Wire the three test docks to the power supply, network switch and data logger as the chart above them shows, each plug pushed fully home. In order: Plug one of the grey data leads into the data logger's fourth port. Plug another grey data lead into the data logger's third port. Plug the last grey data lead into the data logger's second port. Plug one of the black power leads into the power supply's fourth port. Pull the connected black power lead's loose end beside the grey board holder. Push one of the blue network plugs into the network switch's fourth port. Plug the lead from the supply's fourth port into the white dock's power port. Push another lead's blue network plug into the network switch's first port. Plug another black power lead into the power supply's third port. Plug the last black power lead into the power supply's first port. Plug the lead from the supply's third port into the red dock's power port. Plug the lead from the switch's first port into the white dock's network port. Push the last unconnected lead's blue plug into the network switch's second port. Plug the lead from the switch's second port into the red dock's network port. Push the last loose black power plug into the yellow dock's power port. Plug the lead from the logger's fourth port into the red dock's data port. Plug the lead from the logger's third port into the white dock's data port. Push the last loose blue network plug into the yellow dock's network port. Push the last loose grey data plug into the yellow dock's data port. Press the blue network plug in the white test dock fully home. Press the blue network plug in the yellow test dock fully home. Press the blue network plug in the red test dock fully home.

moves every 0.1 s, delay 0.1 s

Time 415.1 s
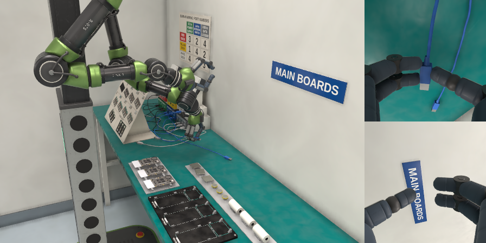C522 R528577559592481535482402493021t500480629i512518631m488519631e394563507 L513673614500600499560501580009t500514628i512488630m488488630e426590629

L476474565500487500500
L476477565500488501500
L475479566500488501500
L474481566500488501500
L473483567500488500500
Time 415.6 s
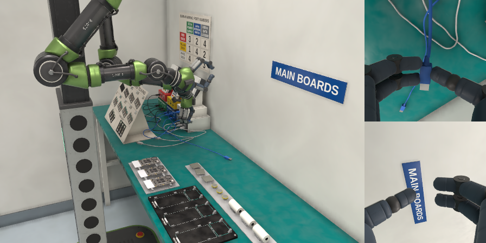C522 R528577559592481535482402493021t500480629i512518631m488519631e394563507 L503662641500600498545502589009t500514628i512488630m488488630e411591633

L472485567501488500500
L471487567501488500500
L470489567501488501500
L469491567501488501500
L468493567501488501500
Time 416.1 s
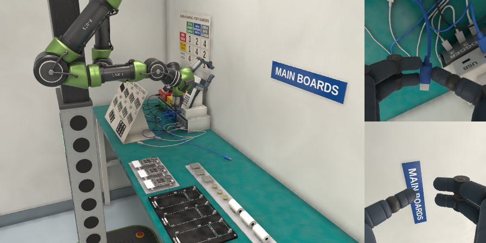C522 R528577559592481535482402493021t500480629i512518631m488519631e394563507 L491656668500600497529503596009t500514628i512488630m488488630e404590631

L467495567501488500500
L467497566500487500500
L467498566500487500500
L466500566500487501500
L465502566501487501500
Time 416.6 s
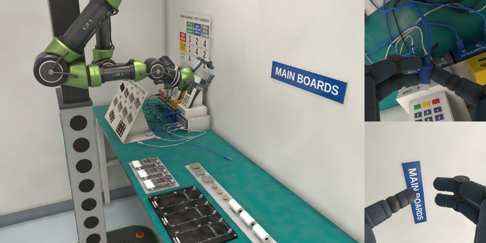C522 R528577559592481535482402493021t500480629i512518631m488519631e394563507 L477654696501600496511504599009t500514628i512488630m488488630e407590628

L465505566501487501500
L465507565501487500500
L465509565500487500500
L465511565500486500500
L467515565500485501500
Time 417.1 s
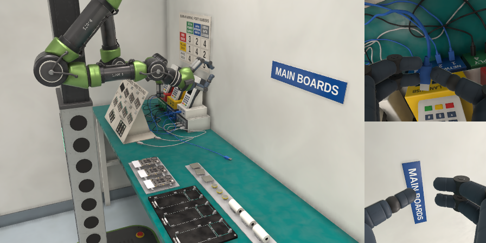C522 R528577559592481535482402493021t500480629i512518631m488519631e394563507 L464655720501600496494505600009t500514628i512488630m488488630e415591636

L469518565500485501500
L476522564500484501500
L485524561501484500500
L500523551501486500500
L511519538501488500500
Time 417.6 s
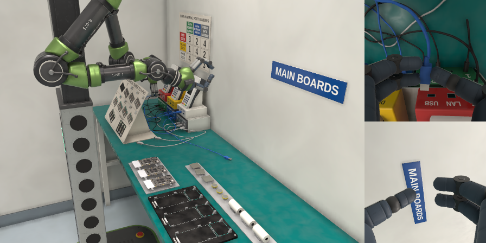C522 R528577560592481535482402493021t500480629i512518631m488519631e394563507 L451664749502600494470506595009t500514628i512488630m488488630e423587658

L514511522
L509505509
hold
Lt500496499i500504497m500503499
hold
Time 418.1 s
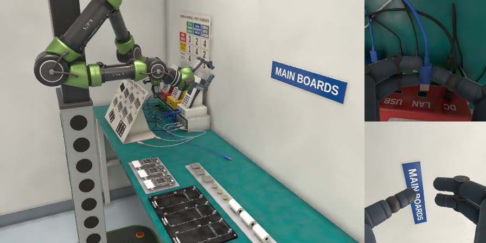C522 R528577560592481535482402493021t500480629i512518631m488519631e394563507 L454669760502600495461506592009t500514628i512488630m488488630e429581671

hold
hold
hold
L500499499
hold
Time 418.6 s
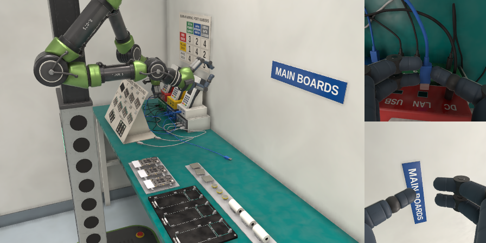C522 R528577560592481535482402493021t500480629i512518631m488519631e394563507 L454669759503600495461505592009t500514629i512488630m488488630e429581671

hold
L503499499503500502500
L506499500505501504500
L506499500
L504498500503501502500
hold
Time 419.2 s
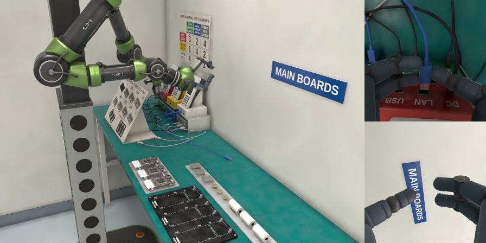C522 R528577560592481535482402493021t500480629i512518631m488519631e394563507 L455669760499600499461501592009t500514629i512488630m488488630e430581671

hold
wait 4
L499499498
hold
hold
hold
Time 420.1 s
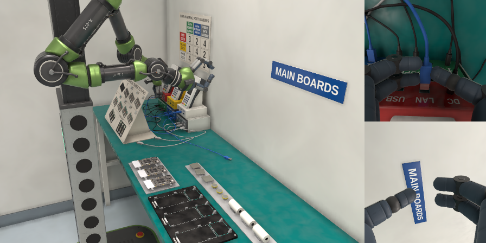C522 R528577560592481535482402493021t500480629i512518631m488519631e394563507 L455669760499600500462500592009t500514629i512488630m488488630e430582670

L500499500500500499500
L501499501500501498500i500503499m500502499
L502499501t500496498
L504499501
L505499501t500497498
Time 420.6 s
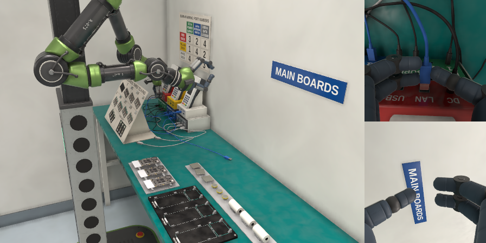C522 R528577560592481535482402493021t500480629i512518631m488519631e394563507 L456669760501600500462500593010t500514629i512487630m488487630e430582670

L506499502
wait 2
Lt500496498
Li500504498
Lm500503499
hold
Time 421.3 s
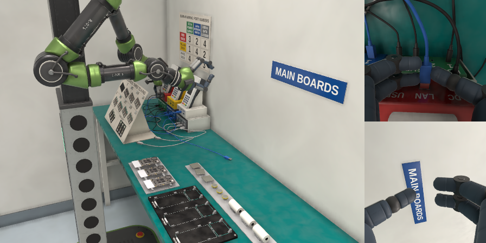C522 R528577560592481535482402493021t500480629i512518631m488519631e394563507 L457669761501600500462500593010t500514629i512487630m488487630e431581672

L503498500501501500500t500492496i500506497m500505498
L504498501501503500500t500488493i500510495m500509496
L506497502500505500500t500488492
L508497503500507500500t500488492i500511494m500509495
L508497503500506500500
L510497503
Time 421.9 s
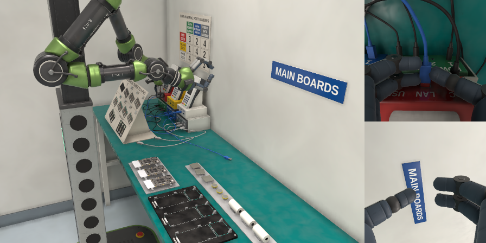C522 R528577560592481535482402493021t500480629i512518631m488519631e394563507 L458669761500600500466500594008t500513628i512487630m488488630e431581672

L511497504501502499500
L512497504
L512497504
hold
hold
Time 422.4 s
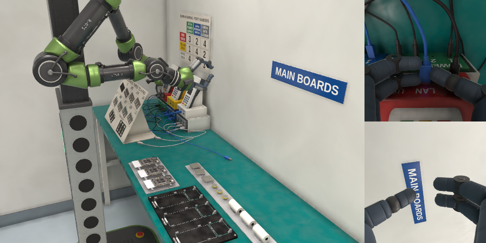C522 R527577559592480535482402493021t500480629i512518631m488519631e394563507 L459669762501600500469500595008t500513628i512487630m488488630e431580673

hold
L504498501
L500498499
L499499499
L498499498
hold
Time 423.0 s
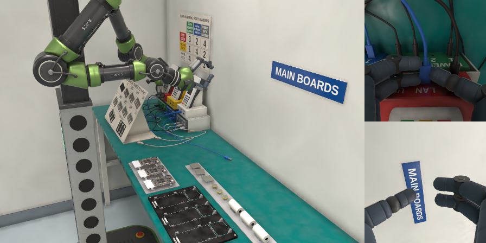C522 R528577559592481535482402493021t500480629i512518631m488519631e394563507 L459669762501600500470500595008t500513628i512487630m488489630e431580672

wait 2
Lt500491494i500508496m500507496
Lt500497498i500503499m500503499
Lt500501500i500499500m500499500
Lt500502500i500498500m500498500
Lt500503500i500497500m500496500
Lt500503500i500496500m500496500
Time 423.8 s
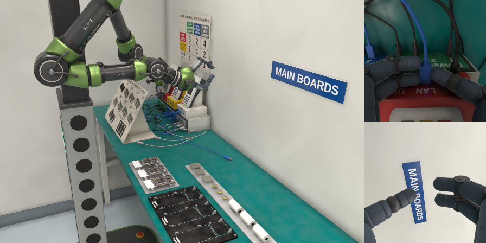C522 R528577560592481535482402493021t500480629i512518631m488519631e394563507 L459669762501600500470500595010t500515628i512487630m488488631e431581672

Lt500503500
Lm500497500
L499498499
L497494498t500501501i500499500m500498500
L493489496
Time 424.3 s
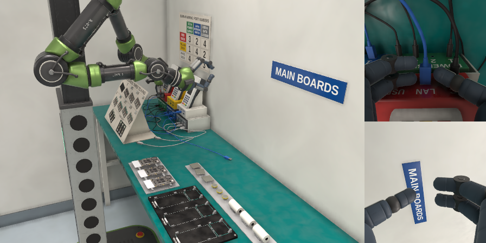C522 R528577560592481535482402493021t500480629i512518631m488519631e394563507 L459669762501600500470500595019t500519629i512482630m488483631e431581672

L487482494
L484478492
L487482493
L493489495
hold
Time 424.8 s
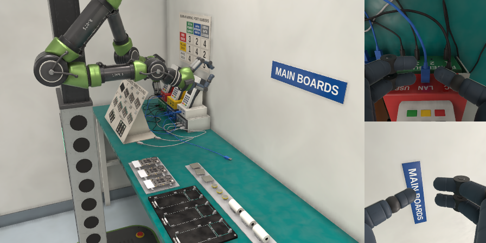C522 R528577559592481535482402493021t500480629i512518631m488519631e394563507 L454662760501600501470500595021t500519629i512482630m488482631e427584666

hold
hold
hold
hold
L498488487495488498500
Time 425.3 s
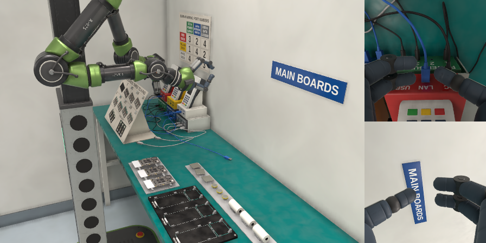C522 R528577560592481535482402493021t500480629i512518631m488519631e394563507 L454662760501600500470500595021t500519629i512482630m488482631e427584665

L498475474490476496500
L503463460487466493500
L509458450486464491500
L514457444487464490500
L518456441489465489500
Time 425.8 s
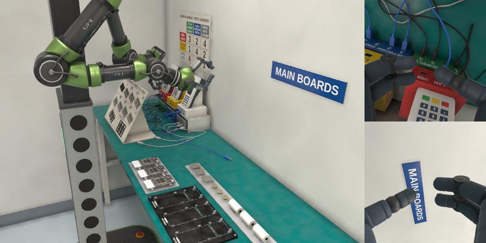C522 R528577560592481535482402493021t500480629i512518631m488519631e394563507 L455651747512599489438516577021t500519629i512482630m488482631e425586661

L519457440492466487500
L520458439495468484500
L521459439497469481500
L521460438499469479500
L522461438499468478500
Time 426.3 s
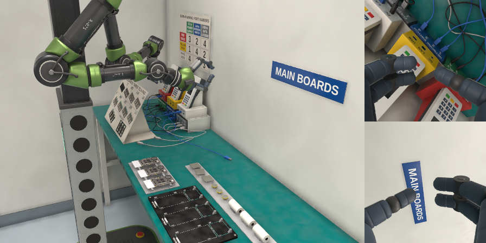C522 R528577559592481535482402493021t500480629i512518631m488519631e394563507 L465633722538592493416537540021t500519629i512482630m488482631e420590646

L523462438498467478500
L524463437497466477500
L524464437496465477500
L525466439495463478500
L524470443493462481500
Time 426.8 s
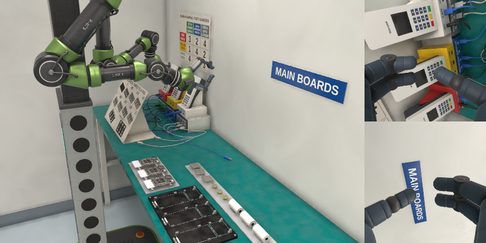C522 R528577559592481535482402493021t500480629i512518631m488519631e394563507 L475617697562576518423563498021t500519629i512482630m488482631e407590624

L519479453493465487500
L514489465494470492500
L508496480496480496500
hold
hold
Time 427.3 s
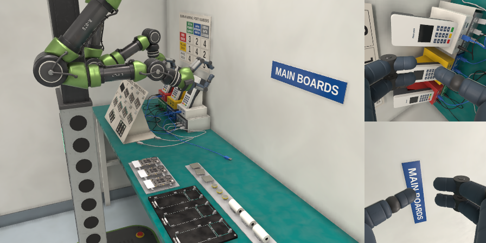C522 R528577559592481535482402493021t500480629i512518631m488519631e394563507 L482610682561569540441572465021t500519629i512482630m488482631e393587619

hold
hold
hold
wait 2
L501501501
hold
